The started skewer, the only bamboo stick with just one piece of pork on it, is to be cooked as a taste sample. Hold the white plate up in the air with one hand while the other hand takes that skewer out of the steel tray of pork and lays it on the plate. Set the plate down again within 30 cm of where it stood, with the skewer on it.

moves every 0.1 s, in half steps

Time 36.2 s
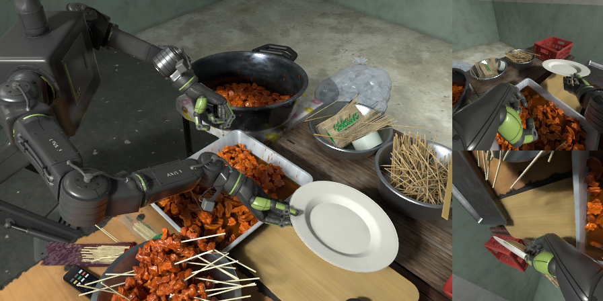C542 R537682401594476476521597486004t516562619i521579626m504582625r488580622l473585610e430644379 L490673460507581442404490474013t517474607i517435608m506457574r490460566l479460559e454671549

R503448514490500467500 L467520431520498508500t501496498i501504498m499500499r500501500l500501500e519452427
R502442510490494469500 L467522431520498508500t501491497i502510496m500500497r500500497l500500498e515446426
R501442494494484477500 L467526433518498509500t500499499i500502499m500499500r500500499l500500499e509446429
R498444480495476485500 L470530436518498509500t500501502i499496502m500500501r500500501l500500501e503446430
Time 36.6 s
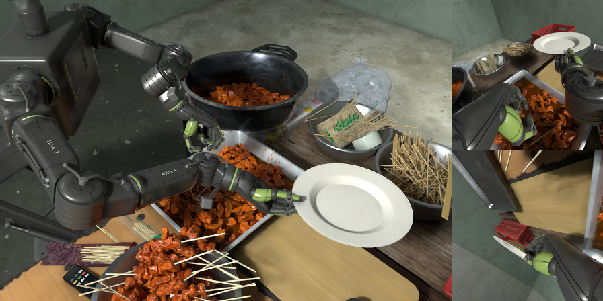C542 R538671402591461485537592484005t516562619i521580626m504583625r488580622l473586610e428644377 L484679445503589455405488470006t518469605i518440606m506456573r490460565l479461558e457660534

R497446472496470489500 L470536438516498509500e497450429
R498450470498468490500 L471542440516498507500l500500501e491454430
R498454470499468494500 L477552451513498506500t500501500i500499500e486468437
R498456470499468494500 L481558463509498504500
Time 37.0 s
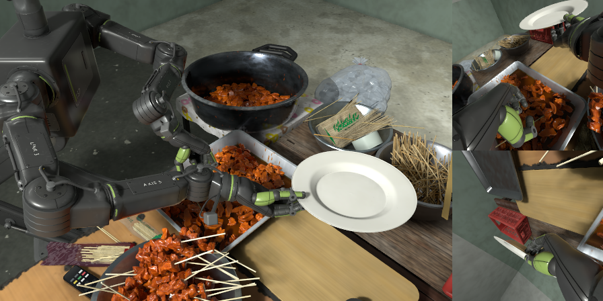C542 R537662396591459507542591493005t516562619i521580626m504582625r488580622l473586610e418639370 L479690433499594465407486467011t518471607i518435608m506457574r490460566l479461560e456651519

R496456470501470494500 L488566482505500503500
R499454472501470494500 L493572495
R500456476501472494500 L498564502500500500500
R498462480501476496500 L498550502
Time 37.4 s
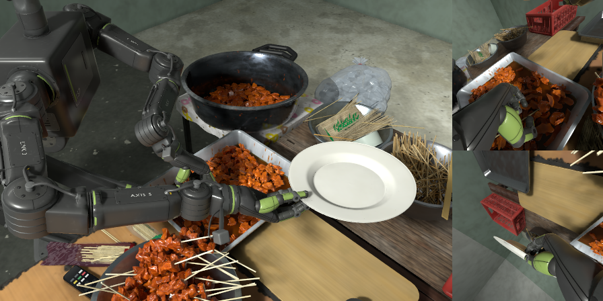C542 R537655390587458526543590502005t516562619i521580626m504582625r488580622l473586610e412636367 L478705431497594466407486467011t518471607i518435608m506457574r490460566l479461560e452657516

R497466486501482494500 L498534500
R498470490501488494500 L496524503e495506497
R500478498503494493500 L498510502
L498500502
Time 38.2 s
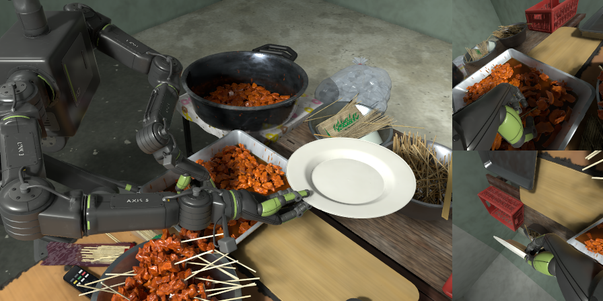C542 R537652387585458532543590505005t516562619i521580626m504583625r487581622l473587610e411636366 L478710431498594466407486467011t518471607i518435608m506457574r490460566l479461560e451659516

R499486506
R500484508503498495500 L496494503
R498484509
hold
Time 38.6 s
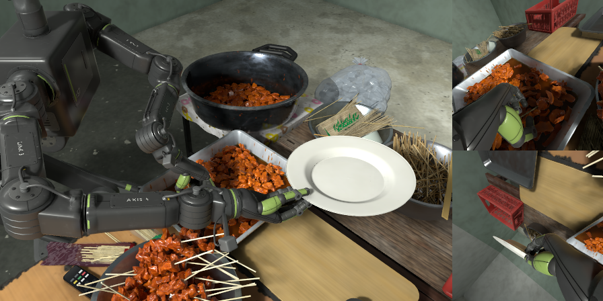C542 R537652388584457533543590506005t516562619i521580626m504583625r487581623l473587610e411636366 L477709431498594466407486467011t518471607i518435608m506457574r490460566l479461560e451659516

hold
Rm500489499r501498500
L499498504
L501506506500496500500
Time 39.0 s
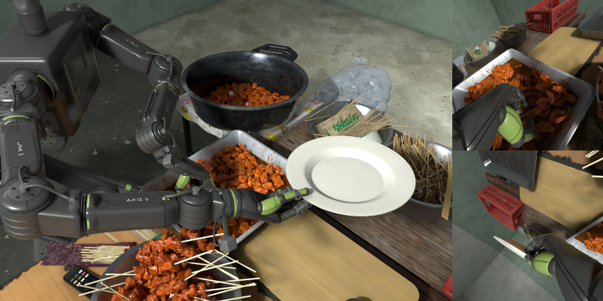C542 R537652388584457533543590506005t516562619i521580626m504583625r487581623l472587610e411635366 L478710432498594466407486467011t518471607i518435608m506457574r490460566l479461560e451659516

L502516510500490498500
L502524510500490498500
L501526508500490500500
L501524506
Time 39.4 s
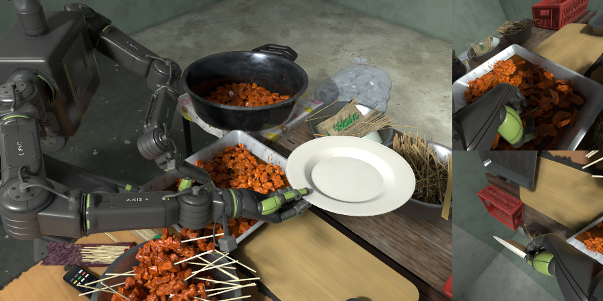C542 R537652388584457533543590506005t516562619i521580626m504583625r487581623l472587610e411635366 L479715433500594467409486460011t518471607i518435608m506457574r490460566l479461560e450662516

L498518502
L498508502
hold
L498498502
hold
Lt500496500i500503500
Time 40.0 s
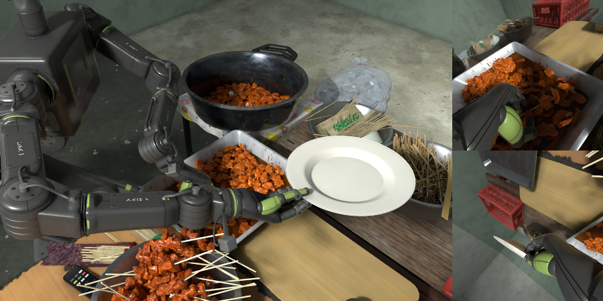C542 R537652388584457533543590506005t516562619i521580626m504583625r487581623l472587610e411635366 L479718433500594467409486460011t518471607i518435608m506457574r490460566l479461560e449663515

Lt500495500i501505500
hold
Li501505500
Lt500499500i500505500
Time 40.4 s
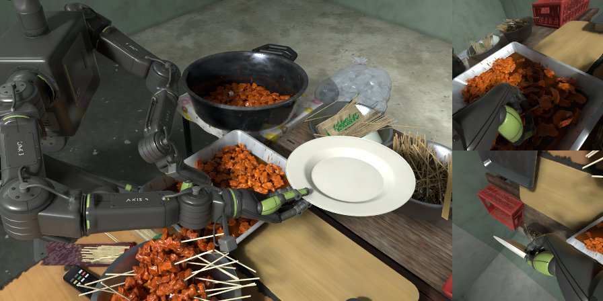C542 R537652388584457533543590506005t516562619i521580626m504583625r487581623l472587610e411635366 L479718433500594467409486460004t518467607i519440608m506457574r490460566l479461560e449663515

Lt500499500i500505500
Lt500498500i500505500
Lt500497500i501505500
Lt500497500i501505500
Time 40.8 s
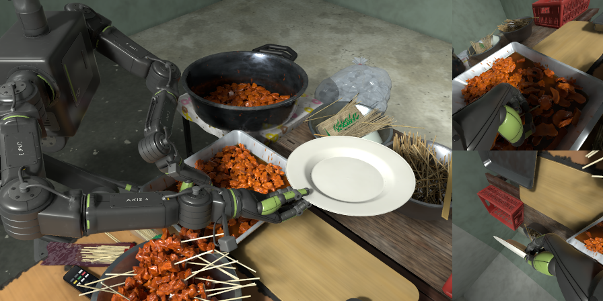C542 R537652388584457533543590506005t516562619i521580626m504583625r487581623l472587610e411635366 L479718433500594467409486460000t518465607i519446608m506457574r490460566l479461560e449663515

Lt499496500
Lt500497500
Lt500496500
Lt500499498i500503498r500500499
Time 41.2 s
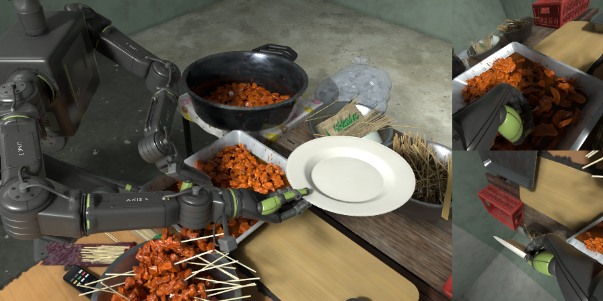C542 R537652388584457533543590506005t516562619i521580626m504583625r487581623l472587610e411635366 L479717433500594467409486460000t518462607i520448609m506457574r490460566l479461560e449663515

Lt500499498m500500498r500500498l500500498
Lt500498498i500505497m500500497r500500497l501500497
Li501504498m500500497r500500497
L498496502m500500497r500500497l501499497
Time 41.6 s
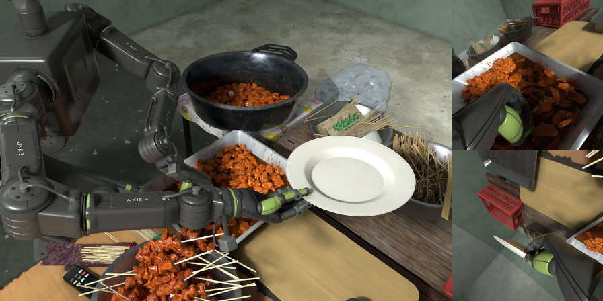C542 R537652388584457533543590506005t516562619i521580626m504583625r487581623l472587610e411635366 L479718433500594467409486460000t517462606i519449608m506457571r490460563l479461557e449663515

L498486502m500500497r500499498
L498474502
L498456502r500499499l500500499
L498442502e511470496
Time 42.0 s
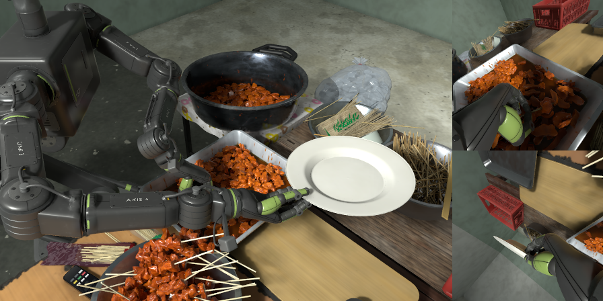C542 R537652388584457533543590506005t516562619i521580626m504583625r487581623l472587610e411635366 L479713433500594466409486460000t517462606i520449608m506457568r491459561l479460555e450662516

L498426502e513462495
L498422502e511462494
L498448502
L498480500
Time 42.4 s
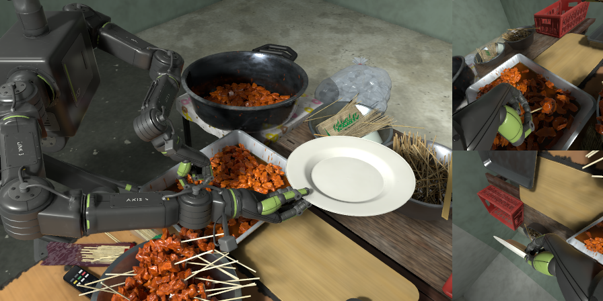C542 R537652388584457533543590506005t516562619i521580626m504583625r487581623l472587610e411635366 L479699433500594466409486460000t517462606i520449608m506457568r491459561l479460555e453655516

hold
hold
hold
hold
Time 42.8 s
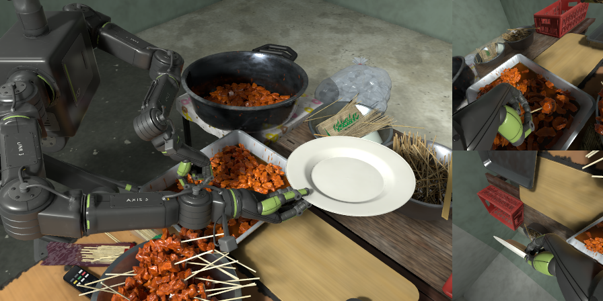C542 R537652388584458533543590506005t516562619i521580626m504583625r487581623l472587610e411636366 L479699433500594466409486460000t517462606i520449608m506457568r491459561l479460555e453654516

hold
hold
hold
hold
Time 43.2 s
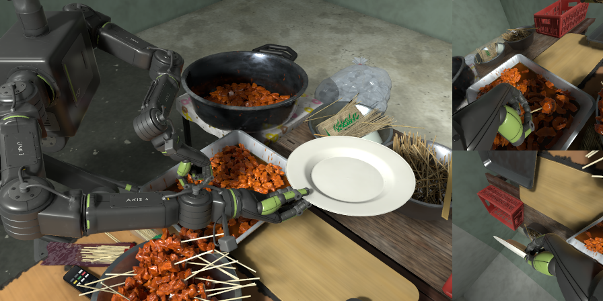C542 R537652388584457533543590506005t516562619i521580626m504583625r487581623l472587610e411636366 L479699433500594466409486460000t517462606i520449608m506457568r491459561l479460555e453654516

hold
hold
hold
R490496520503502495500 L500476512500494498500e507478503
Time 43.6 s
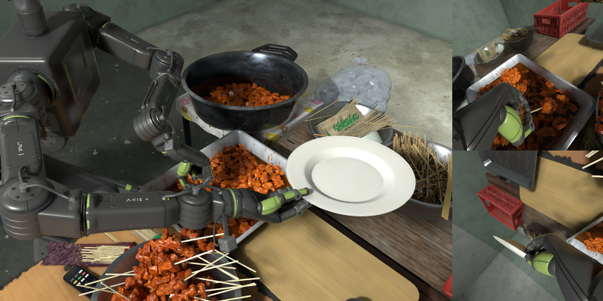C542 R537652388584457533543590506005t516562619i521580626m504583625r487581623l472587610e411636366 L479699433500594466409486460000t517462606i520449608m506457568r491459561l479460555e453654516

R479502539503504495500 L504454524500490498500e516454507
R468508557504506497500 L509434535502486500500e521430512
R461512566506506497500 L512424541502484500500e519418517
R459514573505506495500 L512416543502482500500e515412515
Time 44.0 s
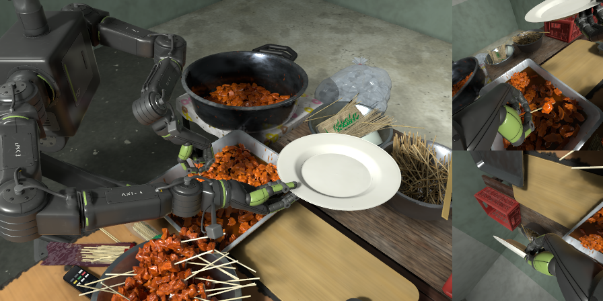C542 R531656398586458528543590505005t516562619i521580626m504583625r487581623l472587610e408636365 L481686439505594467414487451000t517462606i520449608m506457568r491459561l479460555e457641519

R460514570505506495500 L514418542502482500500e509406515
R460512570505506495500e500510500 L520422543502480500500e503412518
R460510570505506495500e507504503 L529426545502478500500e499426514
R459508573505506495500e511512504 L539432548502478502500e497438515
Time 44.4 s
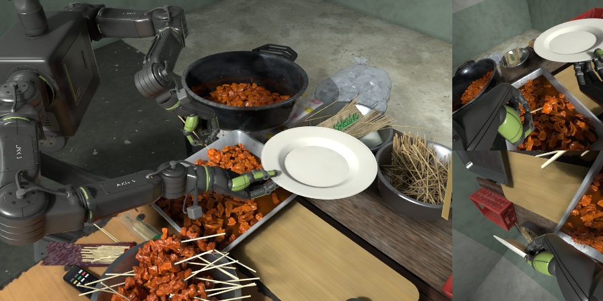C542 R522661412587457523543590505005t516562619i521580626m504583625r487581623l472587610e408638365 L486670448510595469422488439000t517462606i520449608m506457568r491459561l479460555e458623524

R458510571506508497500e514518508 L552440547502478500500e497458515
R460508570506508497500e520520510 L562454547504478499500e496472511
R460506570505506495500e525520514 L568466546502476500500e497484507
R458504571505506495500e532520516 L574474545502478498500
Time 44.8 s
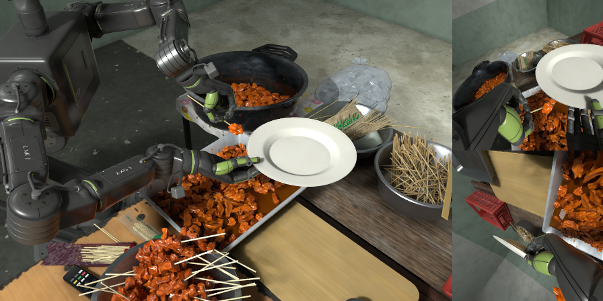C542 R513664427589458517542591505005t516562619i521580626m505583625r487581623l472587610e412641367 L499660458514595473434489426000t517462606i520449608m506457568r491459561l479460555e458615527

R458504569505506495500e534524520 L577484543502480498500
R458502571505506495500e539526523 L579490542502478498500
R458502571505506495500e544528528 L581496540502478498500
R458502571503506495500e550530538 L578500538502480498500
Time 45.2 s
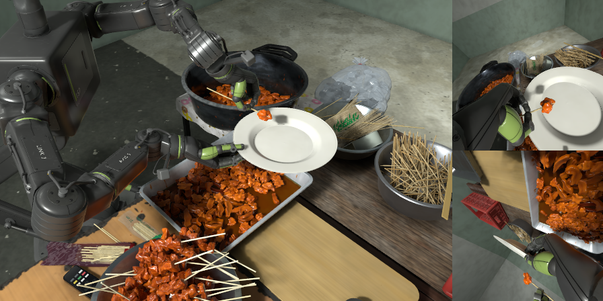C542 R505666441590458512542591505005t516562619i521580626m504583625r487581623l472587610e421646372 L516658467519595477446490416000t517462606i520449608m506457568r491459561l479460555e457616524

R460502569503506495500e551534543 L574508537502482498500
R464500560503506493500e544534541 L556520528502486498500
R472498548503504493500e535528536 L532532518502492498500i501504497m500499499r499499499
R480496534503504495500e526522530 L512532508502496498500t501496499i501505497m500499498r499499498l500499499
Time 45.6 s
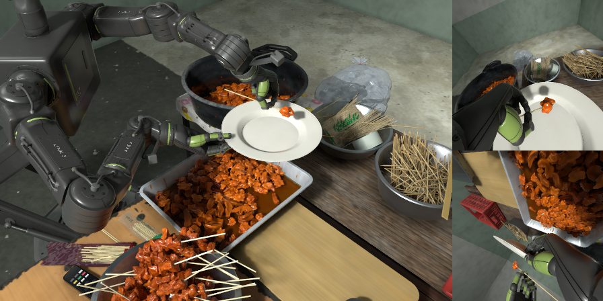C542 R497667454590457508542591505005t516562619i521580626m504583625r487581623l472587610e431651381 L529662474521596480455492411000t517462606i520449608m506456568r490459561l479460555e456620517

R486496525 L501526504t500498499i500504497
R492496514 L496514501m500501500
Lr500500501l500500501
Li501503498m500500501
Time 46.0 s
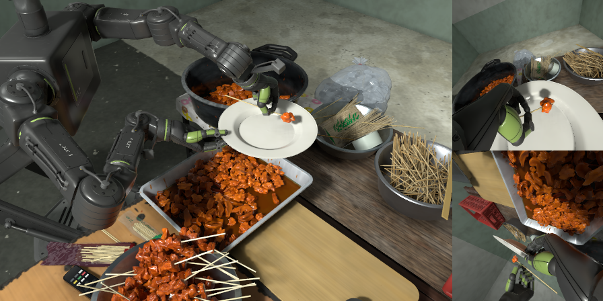C542 R495668457590458507542591505005t516562619i521580626m504583625r487581623l472587610e433653384 L530666474522596481456492411000t517463606i519449608m506457567r490458559l478459554e456623517

hold
R498494502501500494500
hold
L497502505498500500500
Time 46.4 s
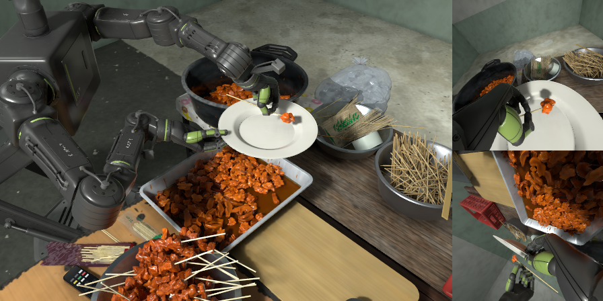C542 R495668457590458507542591505005t516562619i521580626m505583625r487581623l472587610e433653384 L530666474522596481456492411000t517463606i520449608m506456568r490458560l478459555e456623517

L498512509498500502500
L498524511
L498528509500500502500
L497526507500500502500
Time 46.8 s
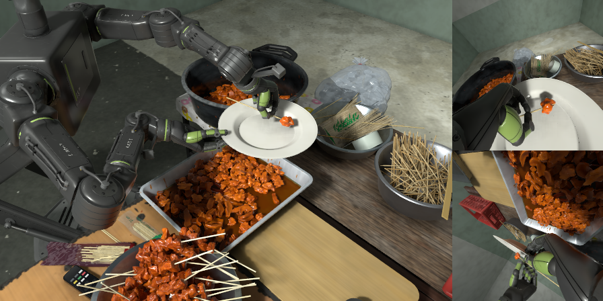C542 R495668457590458507542591505005t516562619i521580626m505583625r487581623l472587610e433653384 L530671475521596480456491411000t517463606i520449608m506456568r490458560l478459555e457625519

L497520505
L498514502
L498510502
L496504503
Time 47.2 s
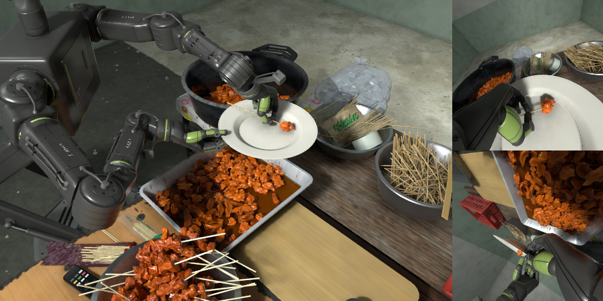C542 R495668457590458507542591505006t516561619i521580626m505584625r487582623l472587610e433653384 L530675475520596480456491411000t517462606i520449608m506456568r490458560l478459555e457627519

L496500503
hold
hold
hold
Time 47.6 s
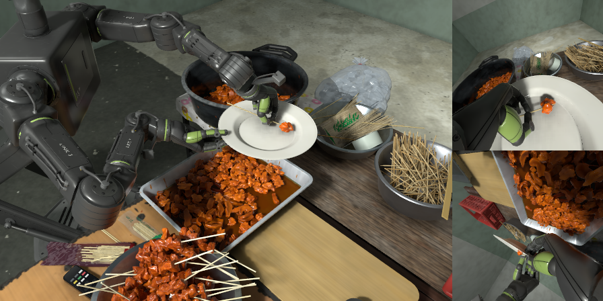C542 R495668457590458507542591505006t516561619i521580626m505584625r487582623l472587610e433653384 L530675475520596480456491411000t517462606i520449608m506456568r490458560l478459555e457627519

Lt500499500i500501500
Lt500501500i500499500
Lt500504500i500497500
Lt500506501i500494500
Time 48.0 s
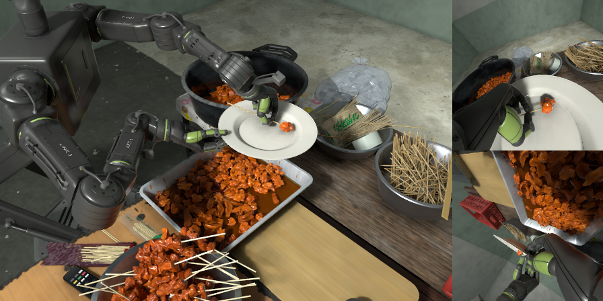C542 R495668457590458507542591505006t516562619i521580626m505584625r487582623l472587610e433653384 L530675475520596480456491411000t517465606i520448608m506456568r490458560l478459555e457627519

Lt499513501i498483500m500500503r500500502l500500502
Lt500508501i498486500m500501505
Lt500504499
Lm500500503r500500502l500500502
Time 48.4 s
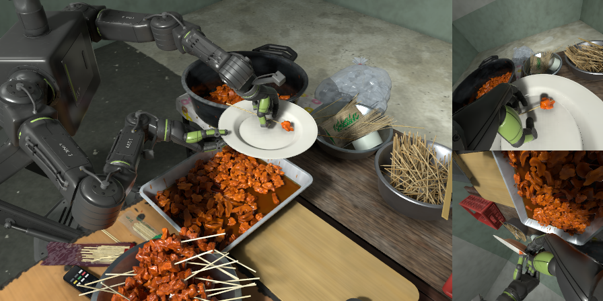C542 R495668457590458507542591505006t516561619i521580626m505584625r487582623l472587610e433653384 L530675475520596480456491411014t517473606i518433608m506457573r490459563l478459557e457627519

Lm500500502r500500502
Lr500500502
Lm500500501
Lr500501501l501501501
hold
Lr500501501
L496494503
L496484503
L498472502
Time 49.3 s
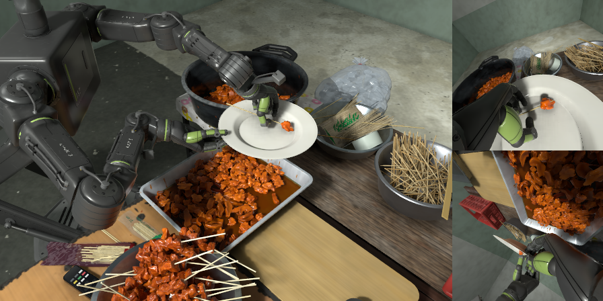C542 R495668457590458507542591505006t516562619i521580626m505584625r487582623l472587610e433653384 L529674475520596480456491411013t517473606i518433608m506457574r490460566l478460559e457627519

Rt506524483m499488499 L498456502
R500494500501502494500 L495444505500502500500
R507494495 L486432521505508495500
R516494487501504494500 L475428539510514488500
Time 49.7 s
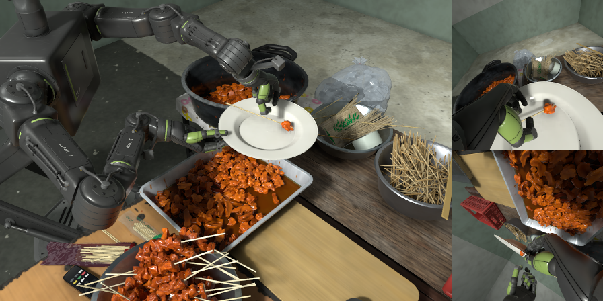C542 R496668456590457507542590504005t517561619i521580626m504583625r487581623l472587610e433653384 L529663476521596481453493412013t517473606i518433608m506457574r490460566l478460559e458621522

R524492477501506494500 L469440553513520483500
R533492469503506493500 L466456557513522483500
R542494462503508493500 L464466558513522483500
R546494455501510494500 L462472556515522483500
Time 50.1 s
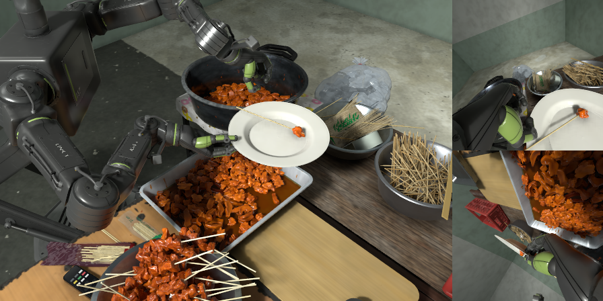C542 R503668449590457502543590502005t517561619i521580626m504583625r487581623l472587610e431652381 L522653488531594487441508420013t517473606i518433608m506457574r490460566l478460559e460614543

R553494447501510494500 L462474556515522483500
R557494445501510494500 L464478556515522483500e488474576
R560494442501512494500 L464480558515524483500e484474576
R558494442503512493500 L464480556515522483500
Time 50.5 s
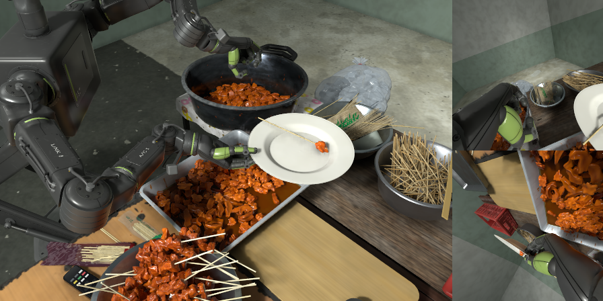C542 R515668437590456495544590499006t517561619i521580626m504583625r487581623l472587610e429650379 L515648500542590491431526433013t517473606i518433608m506457574r490460566l478460559e458608561

R558498440503512493500 L462478558515522483500
R556502441501510494500 L462480558515522483500
R554506439501510494500 L464480560515522483500
R549510438501510494500 L466482555513522483500e465490574
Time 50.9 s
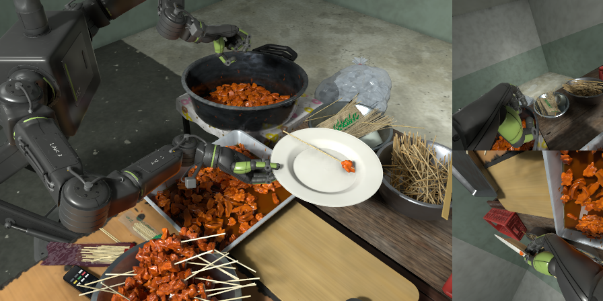C542 R528669423588455488545589496006t517561619i521580626m504583625r487581623l472587610e429649379 L508644512552585494425542449013t517473606i518433608m506457574r490460566l478460559e453606577

R543522435501508494500 L468482549512520486500e465492562
R533532435 L475486539510516488500e469496551
R520542435499502494500 L483490528506510491500
R513548437 L487492519505506493500
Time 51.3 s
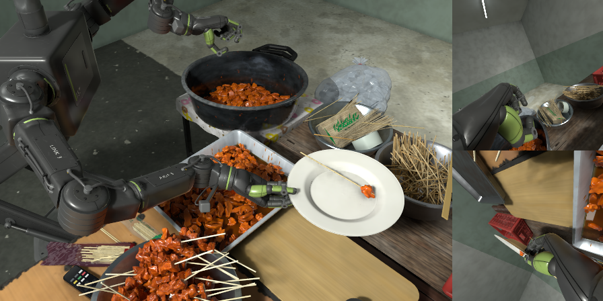C542 R536677409587454484546589494005t517561619i521580626m504583625r487581623l472587610e427651378 L503641521560580493424553461013t517473606i518433608m506457574r490460566l478460559e446604589

R508546446 L492494512
R504540458502500498500
R503536475503500506500
R502534487505500513500
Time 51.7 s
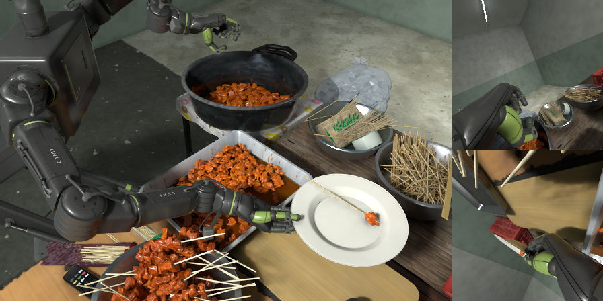C542 R537687399589457484543590494005t517561619i521580626m504583625r487581623l472587610e426654378 L502640522561579493425554463013t517473606i518433608m506457574r490460566l478460559e445604591

R501532496503498518500 L496498503500502500500
R502532498503498518500
R501526496503498516500 L496498503500500500500
R499524496504498511500
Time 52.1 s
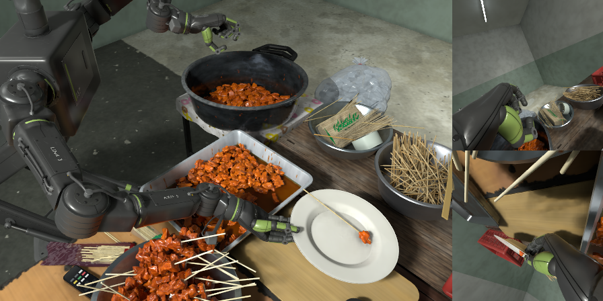C542 R538696398595473484527596497006t517561619i521580626m504583626r487581623l472587610e427653378 L502641522560579493424554463013t517473606i518433608m506457574r490460566l478460559e445605591

R500518498503498507500
R502512500501500508500
R503506504502502510500e518478509 L498498502
R503502506503504514500
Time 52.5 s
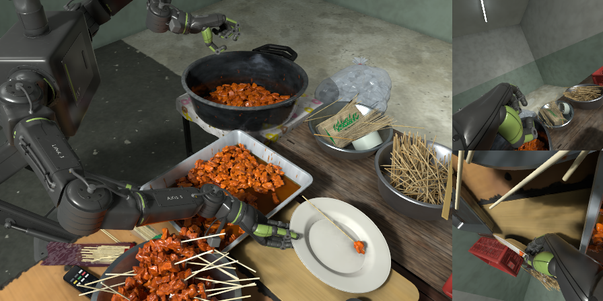C542 R539701397597483484517599499006t517561619i521580626m504583626r487581623l472587610e429650379 L502640522560579493425554463013t517473606i518433608m506457574r490460566l478460559e445604591

R503502507506506521500t504524483
R504508509507506527500
R506510509506506529500e533470524
R508512509506506531500e536472530
